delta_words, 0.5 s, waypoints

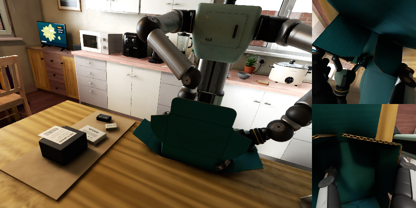R 160 461 617, 7 98 17, 31 -18 93, 126, tips 0 -76 145, 23 73 146, 0 74 146, -23 73 146. L 282 423 527, -75 60 26, -10 29 -95, 126, tips 0 91 135, 23 -92 135, 0 -89 137, -23 -89 137. Base. Camera 1313, 4 43 90, 100 -9 0

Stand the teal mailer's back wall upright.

R down 7 away 4 tipaway 3 tipright 1 close 10t500512504i500500500m500501500r500501500 L left 1 down 17 away 8 tipnear 3 cw 2 tipleft 1t500495503i500502501m500501501r500502501 B500500500
